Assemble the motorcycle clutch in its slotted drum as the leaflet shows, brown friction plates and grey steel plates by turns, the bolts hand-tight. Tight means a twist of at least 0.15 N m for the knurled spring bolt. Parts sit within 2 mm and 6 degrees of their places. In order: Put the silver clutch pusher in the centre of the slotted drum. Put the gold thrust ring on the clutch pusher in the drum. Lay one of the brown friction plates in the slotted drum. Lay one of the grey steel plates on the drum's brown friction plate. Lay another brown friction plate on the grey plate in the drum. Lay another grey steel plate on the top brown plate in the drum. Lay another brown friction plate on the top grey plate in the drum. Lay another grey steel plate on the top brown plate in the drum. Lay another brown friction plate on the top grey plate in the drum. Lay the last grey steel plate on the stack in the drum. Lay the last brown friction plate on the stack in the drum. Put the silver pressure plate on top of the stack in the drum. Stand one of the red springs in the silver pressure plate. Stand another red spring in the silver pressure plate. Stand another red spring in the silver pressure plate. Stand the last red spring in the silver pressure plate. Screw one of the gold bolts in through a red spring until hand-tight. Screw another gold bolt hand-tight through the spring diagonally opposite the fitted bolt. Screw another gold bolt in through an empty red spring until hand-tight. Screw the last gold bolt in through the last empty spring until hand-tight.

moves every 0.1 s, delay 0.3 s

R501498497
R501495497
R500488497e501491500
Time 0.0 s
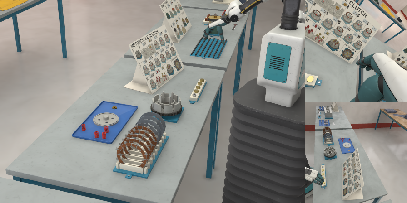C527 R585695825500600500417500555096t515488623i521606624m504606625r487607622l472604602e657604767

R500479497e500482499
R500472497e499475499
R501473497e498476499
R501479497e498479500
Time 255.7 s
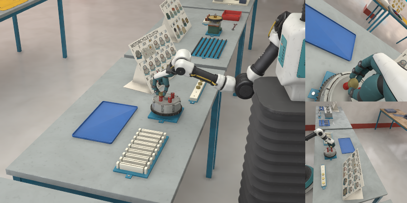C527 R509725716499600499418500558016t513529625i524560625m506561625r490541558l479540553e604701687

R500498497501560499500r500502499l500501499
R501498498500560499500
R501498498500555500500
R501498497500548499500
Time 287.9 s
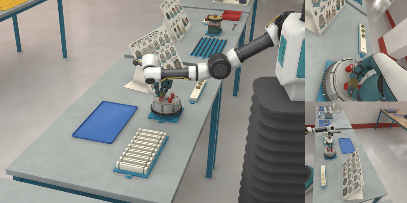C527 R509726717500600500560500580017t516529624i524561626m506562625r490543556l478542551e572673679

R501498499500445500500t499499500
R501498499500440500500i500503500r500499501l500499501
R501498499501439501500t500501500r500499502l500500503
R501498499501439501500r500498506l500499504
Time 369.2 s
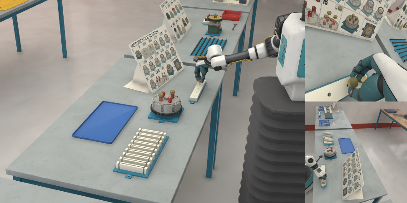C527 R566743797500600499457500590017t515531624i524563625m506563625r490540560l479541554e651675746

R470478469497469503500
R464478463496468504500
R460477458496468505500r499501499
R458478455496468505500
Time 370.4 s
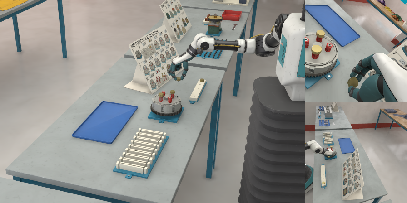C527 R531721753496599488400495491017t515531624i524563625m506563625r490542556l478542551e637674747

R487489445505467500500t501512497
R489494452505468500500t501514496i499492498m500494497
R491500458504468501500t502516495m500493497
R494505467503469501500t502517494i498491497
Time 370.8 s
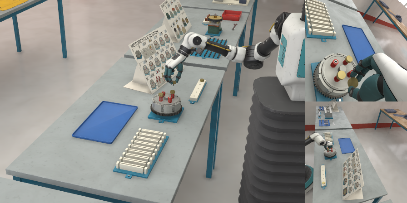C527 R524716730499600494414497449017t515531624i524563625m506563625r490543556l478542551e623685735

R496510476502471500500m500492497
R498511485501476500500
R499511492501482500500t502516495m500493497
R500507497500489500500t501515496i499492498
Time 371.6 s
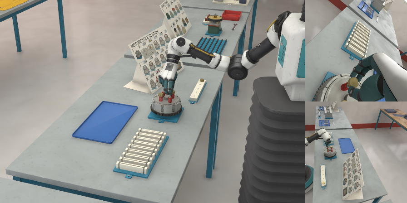C527 R520722713500600500463500407017t515531624i524563625m506563625r490543556l478542551e601690716

R501500500
R500501501
R500502501
R500502500
R501502499
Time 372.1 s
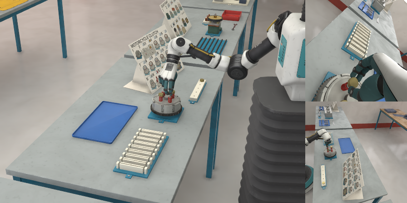C527 R520722713500600500463500407017t515531624i524563625m506563625r490543556l478542551e600690716

R502501499
R501500499
R501499499
hold
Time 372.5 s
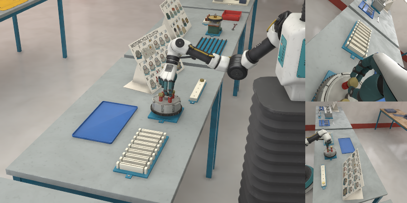C527 R520723713500600500463500407017t515531624i524563625m506563625r490543556l478542551e600690715

hold
R501499499
R501500499
R501501499
R501501499501501500500
R501500499501505500500
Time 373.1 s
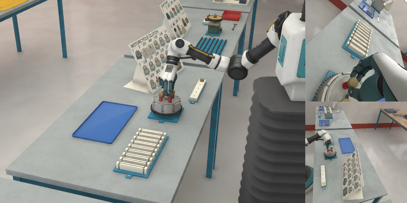C527 R520724713500600500463500407017t515531624i524563625m506563625r490543556l478542551e601690715

R501499499500512500500
R502499499500529500500
R502499499500546500500
R502499499501556501500t503517494i498491497
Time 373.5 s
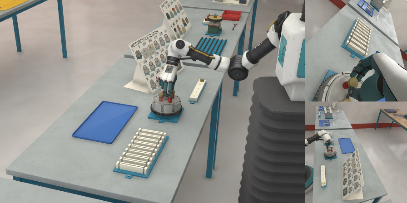C527 R520725713500600500459500409017t514531624i524563625m506563625r490543556l478542551e601690715

R501500498500558501500m500492497
R501499498500558501500
R501499498500559500500
R501499498501559500500
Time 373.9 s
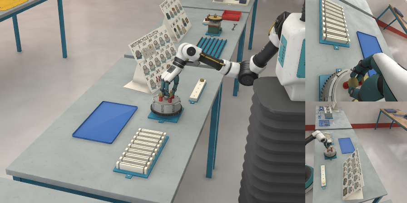C527 R520725713500600500414500448017t514531624i524563625m506563625r490543556l478542551e613697714

R501499498501559499500
R501499498501558499500
R501499498501559499500
R501499498501559499500
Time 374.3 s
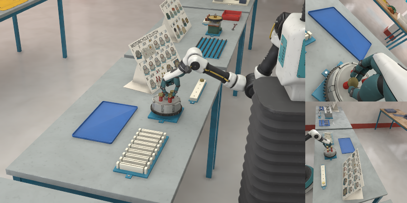C527 R520725713499600499403500524017t515531624i524563625m506563625r490543556l478542551e617705696

R501499498501559499500
R501499498501559499500
R501499498501558499500
R501499498501558500500
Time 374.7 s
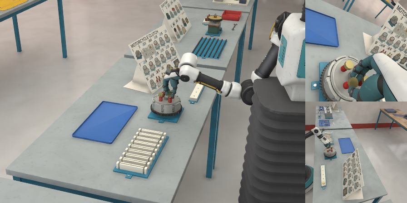C527 R520725713500600499448501585017t515531624i524563625m506563625r490543556l478542551e609704677

R501499499500554500500
R501499499500537500500
hold
hold
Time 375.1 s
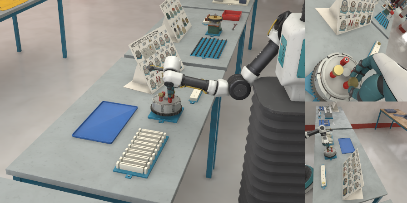C527 R520725713499600500524500597017t515531624i524563625m506563625r490543556l478542551e594695673

hold
R501499499500498500500t502513497i499493498m500494498
R501499499500495500500t500504499i500497499m500498499
R501499499500488500500t500499500i500501500m500501500
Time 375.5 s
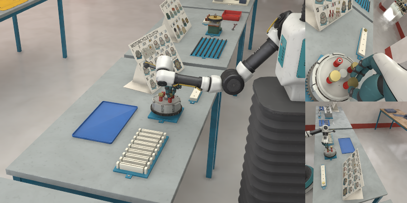C527 R520725713500600500545500589017t515531624i524563625m506562625r490543556l478542551e586690674

R501499499500477500500t500498500i500503500m500503500
R500499499499461500500
R500498499500447500500
R501498499500439501500
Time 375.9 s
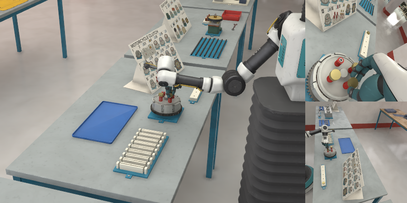C527 R520725713500600500536500593020t516529624i524564625m506563625r490543556l478542551e588691674

R501498499500437501500
R501497499500437501500
R500497499501437501500
R500498499500439501500
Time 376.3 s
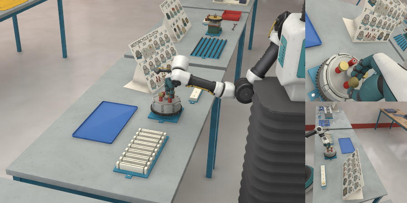C527 R520725713501600499467501594023t515528624i524566625m506566625r490543556l478542551e601700673

R500498499500441501500
R500498498500443501500r500499501l500499501
R500497498499443500500t500499500m500501500r500499502
R501498498499441500500
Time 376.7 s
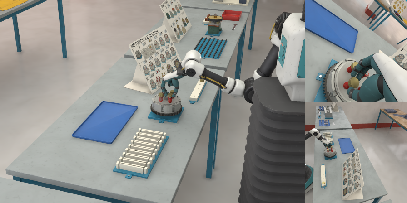C527 R520725713501600500408501538023t515528624i524566625m506566625r490543556l478542551e614705685

R501497499499439500500r500500502l501500502
R501498500499438500500
R501497500499438499500r500500502
R501497500498438499500r500500502l500500502
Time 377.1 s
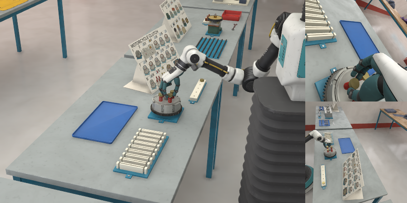C527 R520725712500600502408501461024t515527624i524566625m506566625r490542557l478541552e616701706

R500496500498439499500i500501500r500500503l500500503
R501496499498451500500r500500503
R501496498499473500500
Rr500500502l500500502
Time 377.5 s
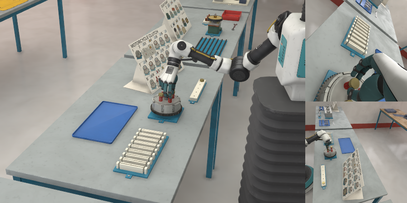C527 R520725713500600501466501406024t515527624i524566625m506567625r490542560l478541554e603692714

R502497499t499500500
R502497499500500499500
Rr500499501l500499501
hold
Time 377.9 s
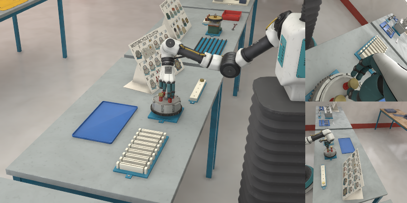C527 R520725713499600500500500400025t516526624i524567625m506567625r490542563l478541557e591685711

Rt500505500i500496500m500496500r500499503l501499502
R500498499500501500500r500499502
R499498499500502500500t500501500i500496500
R499499498500504500500t500499499i500496500m500496500
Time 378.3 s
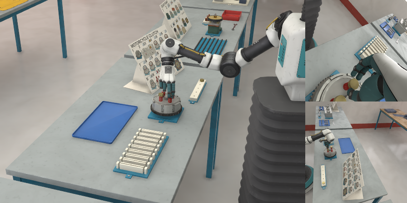C527 R520725713500600500500500400026t515526624i524567625m506567625r490541564l478540558e590685711

R500499498500508501500i500496500m500496500
R501498498501516501500i500495500m500496500
R501498499501526500500i499500500m500498500
R501499500500541500500t500509499i499497499m500497499r500500499l500500499
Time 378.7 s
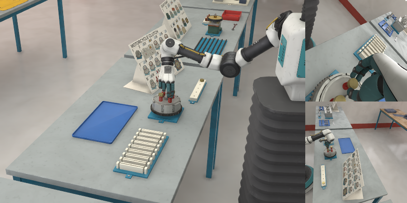C527 R520725712500600500496500400021t515526624i524562625m506562625r490540566l479539560e590685711

R501499500500553500500t502517496i499494498m500494497r500500497l500500497
R501499499500558501500t503522493i498490496m499491495
R501499498500560501500t504520494i498489496m499490495r500500497l501500497
R500498497500559501500t504521494i498488496m499489495r500500497l501501498
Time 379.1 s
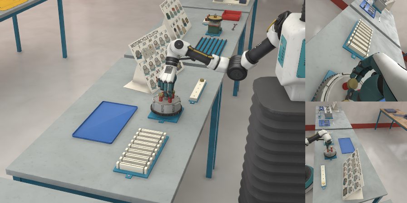C527 R520725713501600501455501410019t514527624i524561625m506561625r490540566l479539559e600690714

R500498497500559501500t504520494l501501498
R500498498500559500500r500500497l500500498
R500498498501558500500m500490496l500500498
R500499498501559500500r500501497l500500498
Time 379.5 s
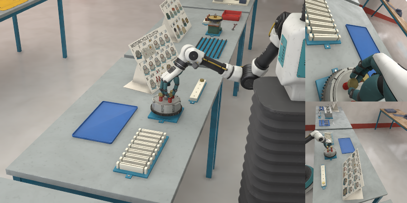C527 R520725713500600500405500469016t514528624i524560625m506560625r490540562l479540556e615700710

R500499498501560500500
R500499497501560499500t505521493r500501498l500501498
R500499497501561499500
R500499497501561499500
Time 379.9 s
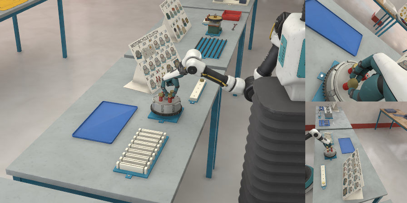C527 R520725713500600499411500546016t514528624i524560625m506560625r490540559l479540553e615705688

R500499497501561500500t506521494r500501499l500501499
R500499498500561499500
R500498498500559499500
R499498498500543499500m499489495r499501499
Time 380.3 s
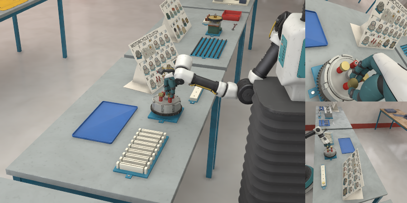C527 R520725713500600500473500596016t514529624i524560625m506560625r490541557l478541552e604701674

R499498498501521499500
hold
hold
R499498498499498500500t505517495i498490497m500491496r500501500
